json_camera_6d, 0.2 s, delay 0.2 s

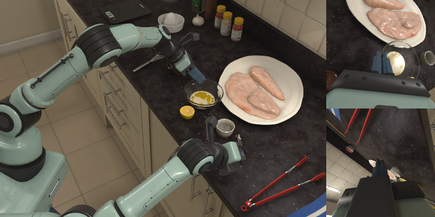R 212 134 909, 62 11 77, -74 39 54, 1. L 134 -110 1179, 67 56 49, 11 58 -81, 6. Camera 1722, 0 -71 -70
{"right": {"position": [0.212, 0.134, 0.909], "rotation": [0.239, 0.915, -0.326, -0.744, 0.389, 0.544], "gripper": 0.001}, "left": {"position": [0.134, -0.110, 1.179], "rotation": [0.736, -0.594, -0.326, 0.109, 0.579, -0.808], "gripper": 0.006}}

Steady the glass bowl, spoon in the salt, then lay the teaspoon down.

{"right": {"position": [0.207, 0.171, 0.943], "rotation": [0.108, 0.973, -0.203, -0.802, 0.206, 0.561], "gripper": 0.000}, "left": {"position": [0.134, -0.110, 1.178], "rotation": [0.737, -0.592, -0.325, 0.109, 0.579, -0.808], "gripper": 0.000}}
